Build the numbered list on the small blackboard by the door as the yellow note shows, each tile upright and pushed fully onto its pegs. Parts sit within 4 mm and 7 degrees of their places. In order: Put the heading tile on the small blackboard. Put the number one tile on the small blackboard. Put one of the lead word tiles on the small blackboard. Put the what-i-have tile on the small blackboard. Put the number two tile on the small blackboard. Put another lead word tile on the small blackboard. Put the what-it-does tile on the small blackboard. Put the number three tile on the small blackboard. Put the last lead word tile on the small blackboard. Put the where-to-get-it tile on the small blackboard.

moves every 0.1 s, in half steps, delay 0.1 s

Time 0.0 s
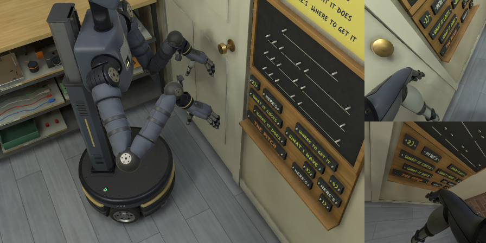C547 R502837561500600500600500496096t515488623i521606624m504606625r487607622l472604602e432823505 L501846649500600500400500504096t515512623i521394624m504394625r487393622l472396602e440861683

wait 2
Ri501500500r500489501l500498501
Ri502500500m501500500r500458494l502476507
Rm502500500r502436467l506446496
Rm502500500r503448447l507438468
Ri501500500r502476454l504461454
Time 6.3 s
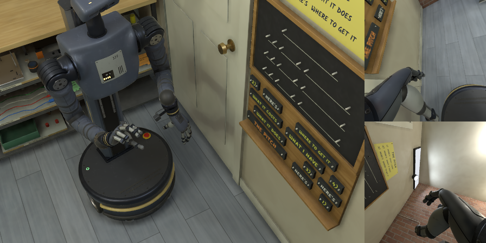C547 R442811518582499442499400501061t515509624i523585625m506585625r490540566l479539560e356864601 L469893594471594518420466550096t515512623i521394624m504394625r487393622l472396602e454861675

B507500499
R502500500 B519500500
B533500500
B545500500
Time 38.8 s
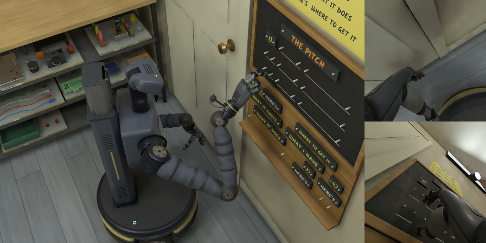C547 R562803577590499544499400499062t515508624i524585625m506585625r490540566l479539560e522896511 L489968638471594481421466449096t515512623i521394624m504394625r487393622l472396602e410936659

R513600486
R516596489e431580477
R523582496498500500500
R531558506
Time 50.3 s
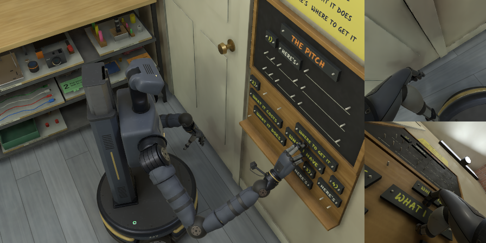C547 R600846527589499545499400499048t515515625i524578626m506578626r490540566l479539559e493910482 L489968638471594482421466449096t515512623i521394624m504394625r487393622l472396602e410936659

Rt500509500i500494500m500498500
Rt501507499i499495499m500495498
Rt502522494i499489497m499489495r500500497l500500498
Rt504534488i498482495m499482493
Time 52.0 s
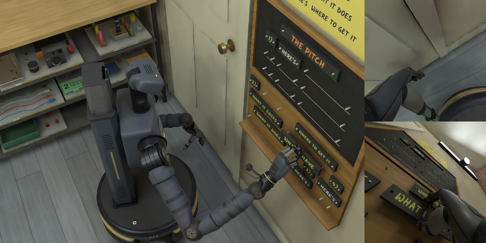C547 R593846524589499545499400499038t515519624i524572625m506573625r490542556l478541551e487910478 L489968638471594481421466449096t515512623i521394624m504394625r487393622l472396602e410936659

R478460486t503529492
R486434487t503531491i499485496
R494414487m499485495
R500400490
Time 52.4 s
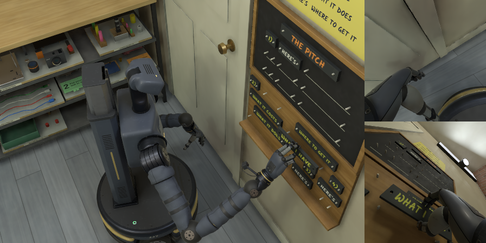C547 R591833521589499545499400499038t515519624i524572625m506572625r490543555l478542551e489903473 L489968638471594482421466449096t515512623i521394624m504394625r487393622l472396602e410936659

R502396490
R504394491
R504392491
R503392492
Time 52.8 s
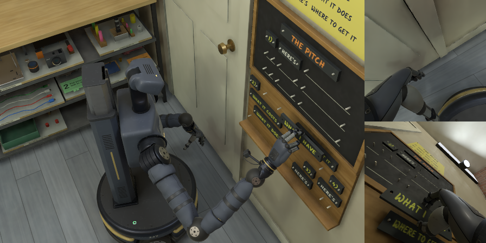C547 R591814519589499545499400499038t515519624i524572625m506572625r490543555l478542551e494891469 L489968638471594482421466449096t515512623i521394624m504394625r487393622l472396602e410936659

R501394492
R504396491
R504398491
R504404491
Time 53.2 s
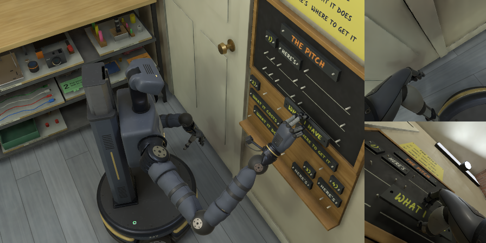C547 R592788517589499545499400499038t515519624i524572625m506572625r490543555l478542551e500867465 L489968638471594482421466449096t515512623i521394624m504394625r487393622l472396602e410936659

R501408492
R503412494
R505418497
R509422498
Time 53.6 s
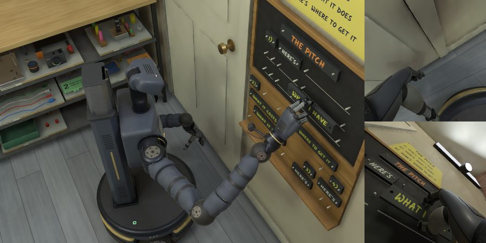C547 R593772516589499545499400499038t515519624i524572625m506572625r490543555l478542551e500853465 L489968638471594482421466449096t515512623i521394624m504394625r487393622l472396602e410936659

R512428500
R516436503
R519456506
R517474505
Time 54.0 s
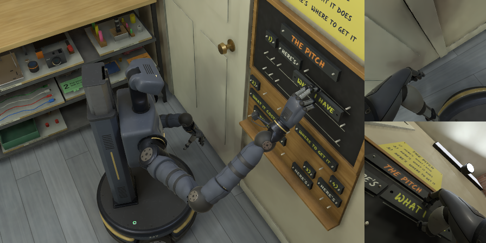C547 R596758516589499545499400499038t515519624i524572625m506572625r490543555l478542551e499835468 L489968638471594482421466449096t515512623i521394624m504394625r487393622l472396602e410936659

R514490503
hold
R500500500
hold
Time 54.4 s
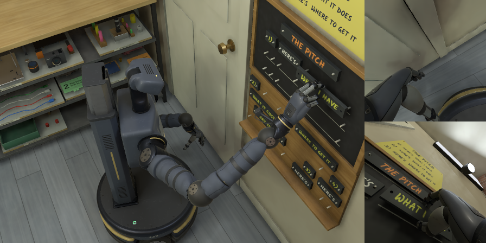C547 R598756517589498545499400499038t515519624i524572625m506572625r490543555l478542551e498829470 L489968638471594482421466449096t515512623i521394624m504394625r487393622l472396602e410936659

hold
R503498505500502500500
R507498505500504500500
R511502506
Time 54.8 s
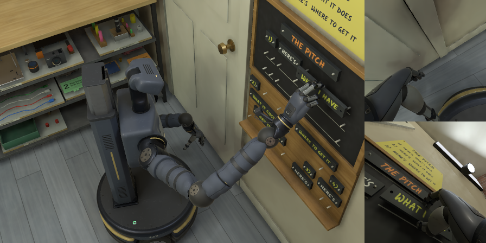C547 R598756517590499544499400499038t515519624i524572625m506572625r490543555l478542551e499830470 L489968638471594482421466449096t515512623i521394624m504394625r487393622l472396602e410936659

R509500504500502500500
R506498503
R506498503
hold
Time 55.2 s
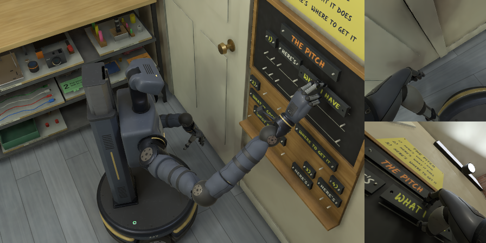C547 R600756518590499543499400499038t515519624i524572625m506572625r490543555l478542551e502832472 L489968638471594482421466449096t515512623i521394624m504394625r487393622l472396602e410936659

R502500500
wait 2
R496500499
R492500497
R491500496
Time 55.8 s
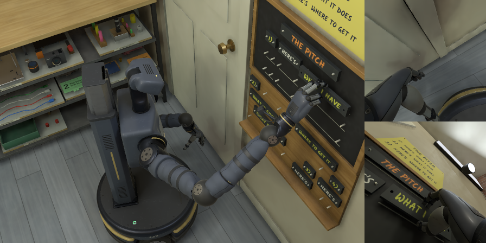C547 R600756518590499543499400499038t514519624i524572625m506572625r490543555l478542551e502832472 L489968638471594481421466449096t515512623i521394624m504394625r487393622l472396602e410936659

R491498496
R494498499
hold
hold
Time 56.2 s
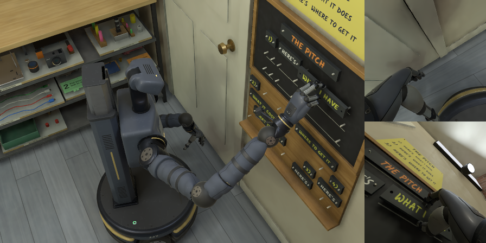C547 R599756517590499543499400499038t514519624i524572625m506572625r490543555l478542551e502832471 L489968638471594482421466449096t515512623i521394624m504394625r487393622l472396602e410936659

hold
R500498500
R502496502
R505496505
R507498505
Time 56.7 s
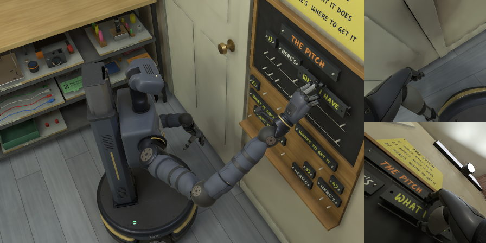C547 R599756517590499543499400499038t514519624i524572625m506572625r490543555l478542551e501832471 L489968638471594482421466449096t515512623i521394624m504394625r487393622l472396602e410936659

R508500503
R506500501
hold
hold
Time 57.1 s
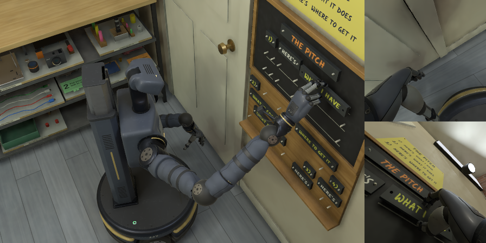C547 R601756518590499543499400499038t514519624i524572625m506572625r490543555l478542551e502831472 L489968638471594482421466449096t515512623i521394624m504394625r487393622l472396602e410936659

hold
R504500503
R509500506
R513500508
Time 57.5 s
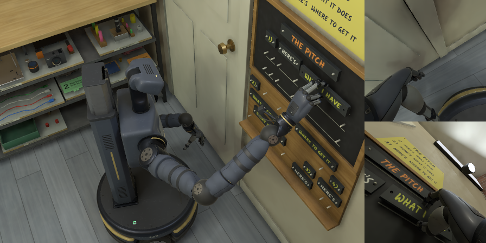C547 R601756518590499543499400499038t514519624i524572625m506572625r490543555l478542551e503831472 L489968638471594482421466449096t515512623i521394624m504394625r487393622l472396602e410936659

R513498508
R511498506
R508498503t503530491i497484496m500485495
hold
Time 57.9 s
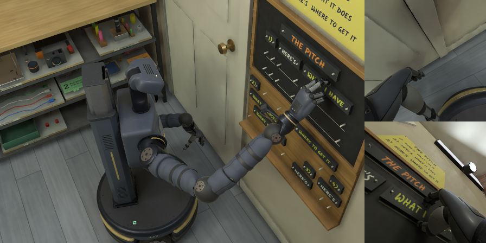C547 R604756520590499543499400499038t514519624i524572625m506572625r490543555l478542551e504830474 L489968638471594482421466449096t515512623i521394624m504394625r487393622l472396602e410936659

hold
R502500502
hold
Rt501516497i499492499m500492498
R500500500t501500500i500499500m500499500
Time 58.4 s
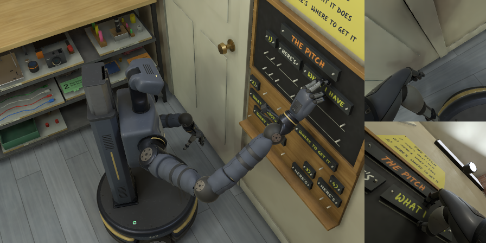C547 R604756520590499543499400499038t514519624i523572625m506572625r490543555l478542551e504830474 L489968638471594482421466449096t515512623i521394624m504394625r487393622l472396602e410936659

Rt500498500i500501500m500501500
R498500500t500498500i500503500m500503500
R498500500t500497500i500504500m500504500
R496500497t500494500i500508500m500508500r500499502l500499501
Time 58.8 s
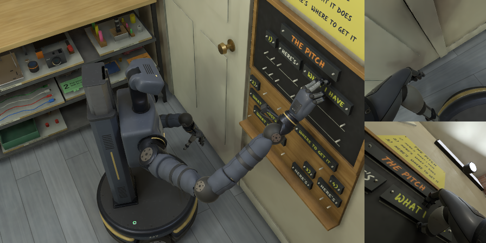C547 R604756520590499543499400499043t514516624i523574625m506574626r490543555l478542551e504830474 L489968638471594481421466449096t515512623i521394624m504394625r487393622l472396602e410936659

Rt500491500i501510500m500510500r500496504l501497503
Rt501494500r500499505l500499504
Rr500499504l500499503
Rr500500506l501499506
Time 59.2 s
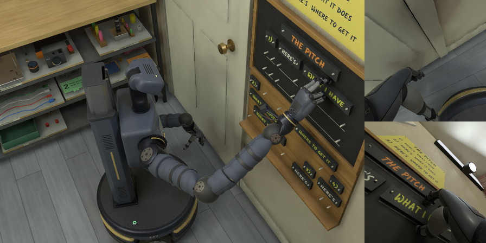C547 R603756520590499543499400499061t515508624i524585625m506585626r490541560l478540554e504830474 L489968638471594481421466449096t515512623i521394624m504394625r487393622l472396602e410936659

hold
R496500499r500499504
R492500497t500501500
R485500491500500502500
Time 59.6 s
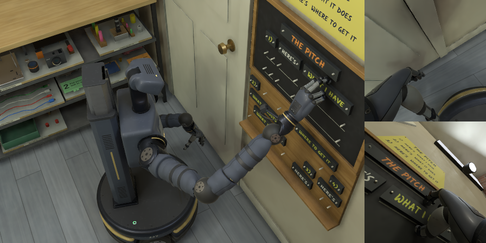C547 R603756519590499543499400499062t515508624i524585625m506585626r490540565l479539559e504831474 L489968638471594481421466449096t515512623i521394624m504394625r487393622l472396602e410936659

R478500488
R467504492
R459514501
R456528520500498500500
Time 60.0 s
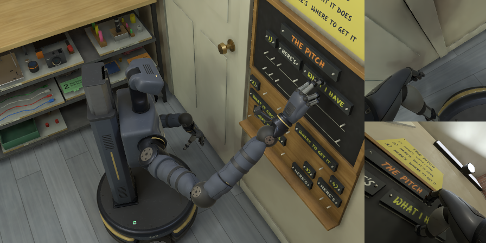C547 R597757518590500543500400499061t515509624i524585625m506585626r490540565l479539559e501833471 L489968638471594481421466449096t515512623i521394624m504394625r487393622l472396602e410936659

R452542542e514574490
R454556561e517574497
R456560571e518570503
R459562578e522562512
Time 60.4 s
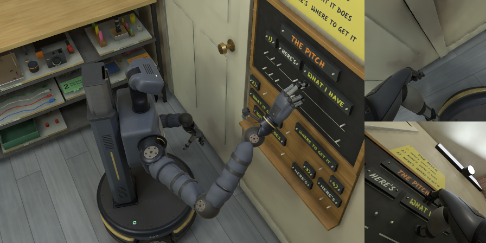C547 R586768529590499543500400499061t515509624i524585625m506585626r490540565l479539559e505851469 L489968638471594482421466449096t515512623i521394624m504394625r487393622l472396602e410936659

R461564580e522556514
R461564580e521552518 Le502504500
R461562580e522550522
R461562580498498498500e522544526
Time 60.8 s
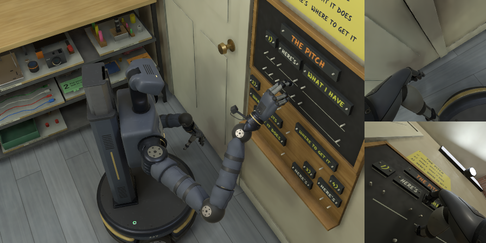C547 R578780544590499543500400499061t515509624i524585625m506585626r490540565l479539559e509860472 L489968638471594481421466449096t515512623i521394624m504394625r487393622l472396602e410936659

R461564580
R461564578
R463564579
R463564579e528542548
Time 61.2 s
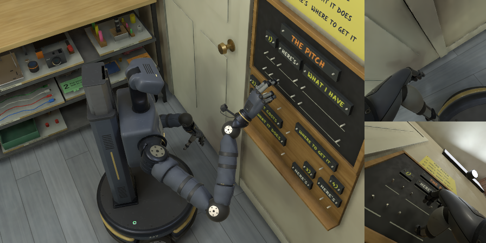C547 R570794560590498544498400499061t515509624i524585625m506585626r490540565l479539559e514871478 L489968638471594482421466449096t515512623i521394624m504394625r487393622l472396602e410935659

R461564578e526542547
R461564580500498500500
R461564580
R461564580
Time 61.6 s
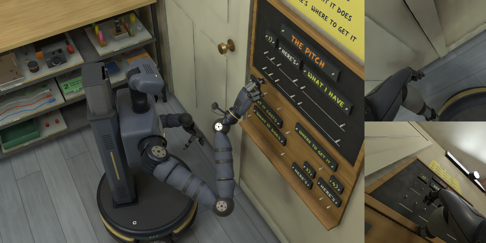C547 R561807577589498545498400499061t515509624i524585625m506585626r490540565l479539559e519881489 L489968638471594482421466449096t515512623i521394624m504394625r487393622l472396602e410936659

R461564578e514548568
R465562577
R469560578498498500500
R485552570
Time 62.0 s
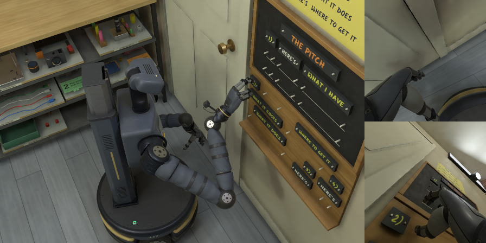C547 R553822596589498545498400499061t515509624i524585625m506585626r490540565l479539559e522895509 L489968638471594482421466449096t515512623i521394624m504394625r487393622l472396602e410936659

R505536560e501526549
R520520544e504510533
R527508527e505500519
R526502515e502498509
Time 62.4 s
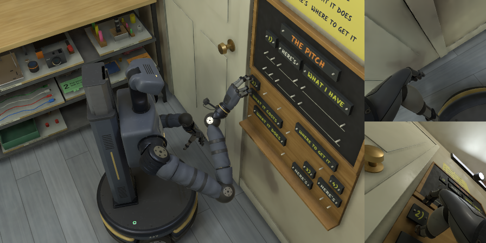C547 R555828606589498545498400500061t515509624i524585625m506585626r490540565l479539559e522898516 L489968638471594481421466449096t515512623i521394624m504394625r487393622l472396602e410936659

R521500508e501498504
R513498505e502498502
Re502498502
hold
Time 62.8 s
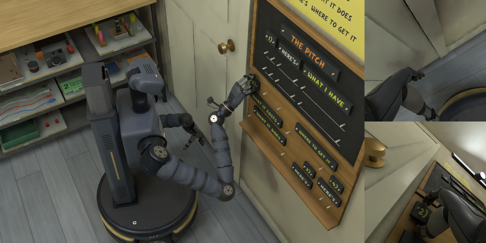C547 R559828607589498545498400500061t515509624i524585625m506585626r490540565l479539559e523898518 L489968638471594481421466449096t515512623i521394624m504394625r487393622l472396602e410936659

hold
R500500500t500509500i500492500m500491500
Rt500512500i500488500m500488500
Rt500512500i500488500m500488500
Rt500510500i500489500
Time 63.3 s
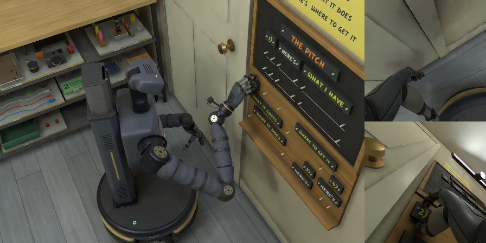C547 R559828607589498546498400500044t515517624i524576626m506576626r490540565l479539559e523898518 L489968638471594481421466449096t515512623i521394624m504394625r487393622l472396602e410936659

Rt500503499i500497499m500496498
Rt501518496i499491498m500490496r500501498l500501498
Rt503532490i498484496m499483494r500500497l500500497
Rt503535488i498481495m499482493
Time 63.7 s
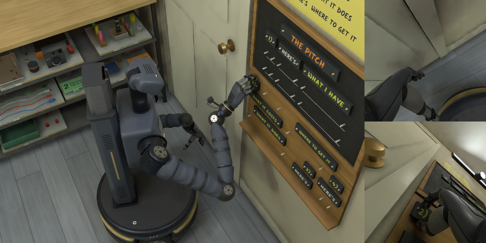C547 R559828607589498546498400500039t515520624i524574625m507574625r490540565l479539558e523898518 L489968638471594481421466449096t515512623i521394624m504394625r487393622l472396602e410936659

Rt503536487i498479495m499479493r500500497l501500497
Rr500500497
Rl501501498
Rr499500497l500500498
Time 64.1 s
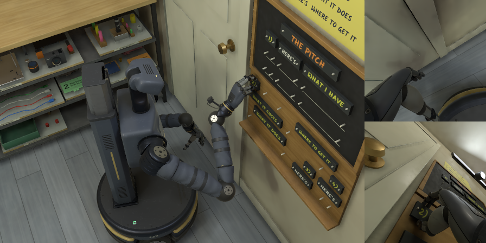C547 R559828607589498546498400500038t515521624i524574625m506574625r491540561l479539555e523898518 L489968638471594481421466449096t515512623i521394624m504394625r487393622l472396602e410936659

Rt503534489i498480495m499481494l500500498
R498500500t503531490i498481495m499482494r500501497l500500498
R492500497t503530490i498482495r500501498l500501498
R487498494t503529491i498483496m500483494
R481498490t503528492i498484496m500484495r500501499l500501499
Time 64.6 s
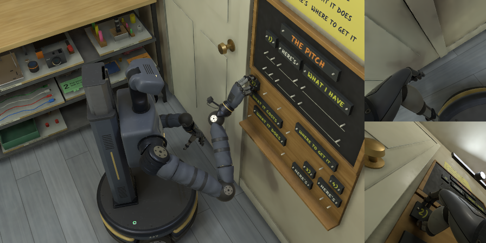C547 R558828607589498546498400500038t515521624i524574625m506574625r490541557l479540552e523898518 L489968638471594481421466449096t515512623i521394624m504394625r487393622l472396602e410936659

R476500487l500501499
R470500484t502528492r500501499
R471490482e502490488
R480474478
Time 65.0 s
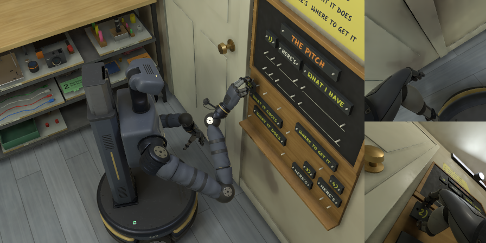C547 R553828605589498546498400500038t516520624i524573625m507573625r490541556l478541551e522899516 L489968638471594481421466449096t515512623i521394624m504394625r487393622l472396602e410936659

R491450474t502529491r499502499l500501500
R500430469
R508414467e525432484
R514406466t502531491m499484495e526422480
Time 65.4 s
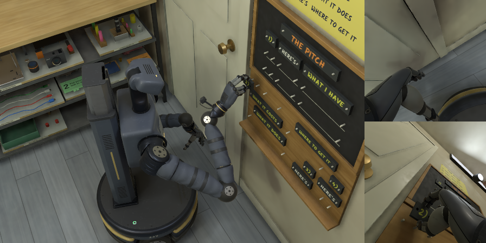C547 R551818599589498546498400500038t516520624i524573625m507573625r490543556l478542551e525892514 L489968638471594481421466449096t515512623i521394624m504394625r487393622l472396602e410936659

R517402464e521422484
R516402466e515422483
R516402466e511424484
R518406467e506430487
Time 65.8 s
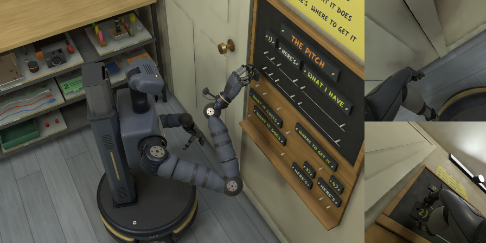C547 R555795591589499546498400500038t515520624i523573625m506573625r490543556l478542551e530871509 L489968638471594482421466449096t515512623i521394624m504394625r487393622l472396602e410936659

R523418474e504442491
R525430484e503450496
R526452493e502466500
R524474500
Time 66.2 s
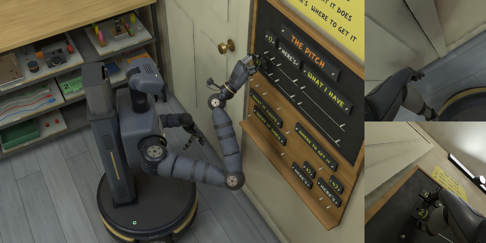C547 R559780587589499546499400500038t515520624i523573625m506573625r490543556l478542551e531861508 L489968638471594482421466449096t515512623i521394624m504394625r487393622l472396602e410936659

R518490503
R508498503
hold
hold
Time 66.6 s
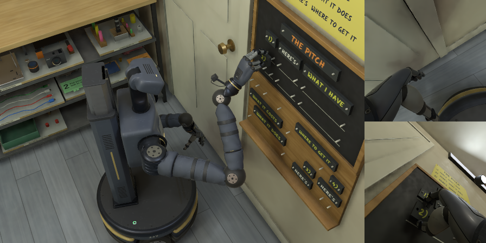C547 R563776587589498546498400500038t515520624i523573625m506573625r490543556l478542551e531859509 L489968638471594481421466449096t515512623i521394624m504394625r487393622l472396602e410936659

hold
R500500502
R504500503
R508500503
R508500503
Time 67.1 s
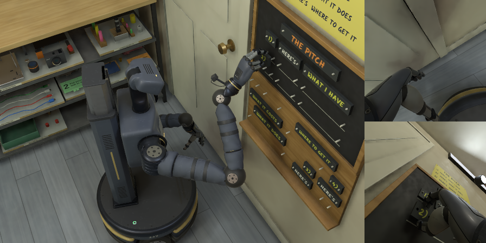C547 R563776587589498546498400500038t515520624i523573625m506573625r490543556l478542551e531859509 L489968638471594481421466449096t515512623i521394624m504394625r487393622l472396602e410936659

R508500503
R509500506
R509500506
R509500506
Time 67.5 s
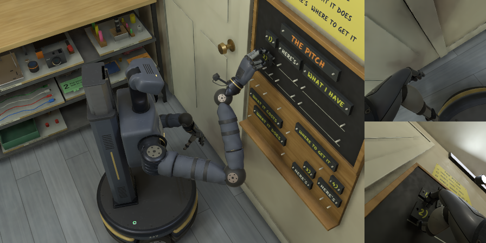C547 R565776588589498546498400500038t515520624i523573625m506573625r490543556l478542551e532860510 L489968638471594482421466449096t515512623i521394624m504394625r487393622l472396602e410936659

R509500504
R511500504
R511500506
R509500506
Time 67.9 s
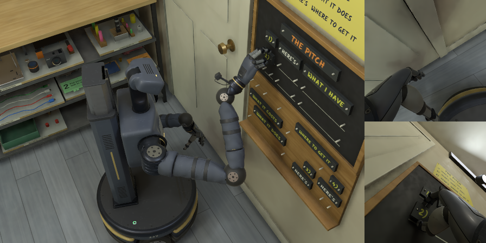C547 R567776589589498546498400500038t515520624i523573625m506573625r490543556l478542551e532860511 L489968638471594482421466449096t515512623i521394624m504394625r487393622l472396602e410936659

R506500503
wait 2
Rt501516497i499492499m500492498
R500502500t500499500i500499500m500499500
Rt500499500i500502500m500501500
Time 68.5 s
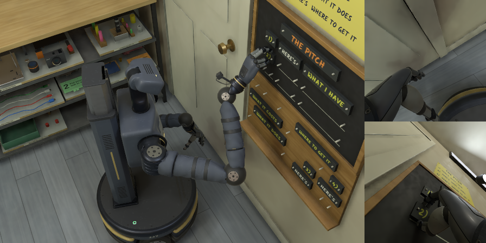C547 R568776590589498546498400500038t515520624i523573625m506573626r490543556l478542551e532860512 L489968638471594482421466449096t515512623i521394624m504394625r487393622l472396602e410936659

R498502500t500498500i500503500m500503500
Rt500497500i500503500m500503500
R498500498t500492500i500507500m500507500r500499502l500499501
Rt500490500i500510500m500510499r501496504l501498505
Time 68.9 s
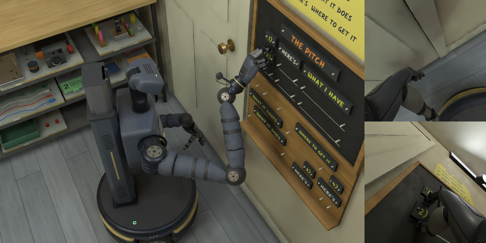C547 R568776590589498546498400500044t515517624i524577626m506577626r490543556l478542551e532860512 L489968638471594481421466449096t515512623i521394624m504394625r487393622l472396602e410936659

Rt500493500i500507500m500507499r500499505l500498503
Rr500499503l501498505
Rr500500506l501499504
R498500500l501499504
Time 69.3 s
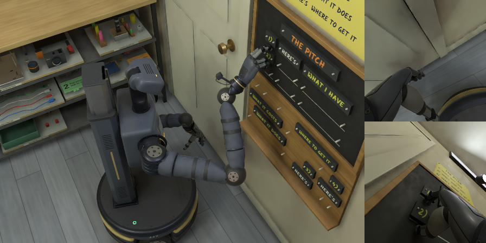C547 R568776589589498546498400500061t515509624i524585626m507585625r490541560l478540555e532860512 L489968638471594481421466449096t515512623i521394624m504394625r487393622l472396602e410936659

R494500497r500499504l500500502
R489500494r500500502l500500502
R479500490
R474502487
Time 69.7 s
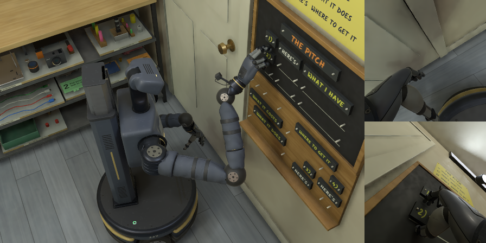C547 R567776589589498546498400500062t515508624i524585626m507585625r490540565l478539559e532860511 L489968638471594481421466449096t515512623i521394624m504394625r487393622l472396602e410936659

R471510478
R476524467e487514461
R490548455e478534445
R506566448
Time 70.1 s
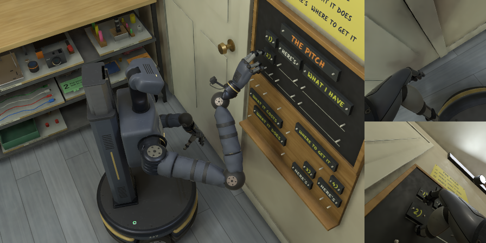C547 R561779584589498546498400500062t515508624i524585626m507585625r490540566l479539560e530862506 L489968638471594481421466449096t515512623i521394624m504394625r487393622l472396602e410936659

R518580446
R524586446
R526586446
R528586446e438570442
